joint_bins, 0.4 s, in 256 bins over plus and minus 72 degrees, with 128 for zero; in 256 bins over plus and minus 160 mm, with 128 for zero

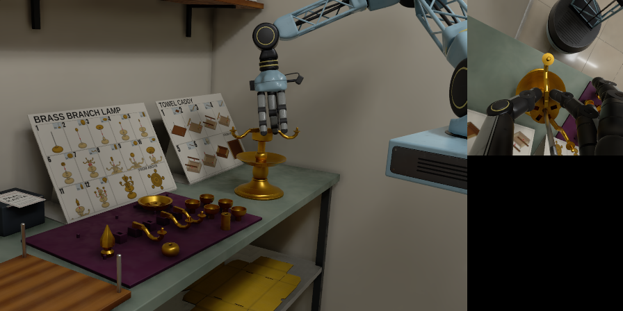R joints 46 55 67 102 -49 74 -88, 672 -25 218, -20 -1 -98, -58 81 11, 12, tips 0 -18 175, 30 96 175, 0 18 177, -30 96 176. Torso joints 558. Camera -275 1194 476, 66 -72 -23, -73 -68 5

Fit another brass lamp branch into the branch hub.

131 123 133 126 134 133 127 26 128 127 129 128 146 117 128 128 128 128 146 117 129
